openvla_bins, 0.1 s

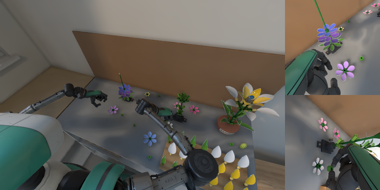R 144 161 757, 33 82 46, 82 -49 29, 2, tips 18 34 106, 19 58 108, 7 45 63, -10 42 56, -22 42 51. L -270 61 866, 32 76 56, -69 60 -41, 12, tips 17 -28 106, 17 -66 108, 7 -44 74, -10 -40 66, -21 -39 59. Base. Camera 761, -10 -64 -76

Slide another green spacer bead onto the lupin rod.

117 116 131 127 120 117 0 128 128 128 128 128 128 128 128 128 128 128 128 128 128 128 128 128 128 128 128 128 31 128 128 128 128 128 128 128 128 128 128 128 128 128 128 128 128 128 128
